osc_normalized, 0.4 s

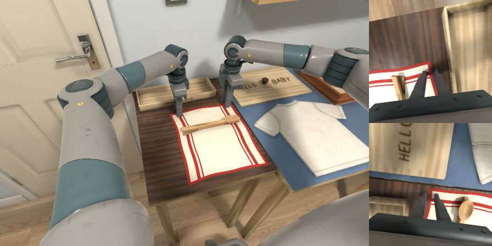R 708 -157 13, 0 0 -100, -100 1 0, 26. L 708 67 13, 0 0 -100, 100 -1 0, 26. Base. Camera 104 182 598, 66 -15 -73, -25 -97 -2

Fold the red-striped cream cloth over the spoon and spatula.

[0.000, 0.000, 0.000, 0.000, 0.000, 0.000, 0.91, 0.000, 0.000, 0.000, 0.000, 0.000, 0.000, 1.00, 0.000, 0.000, 0.000]
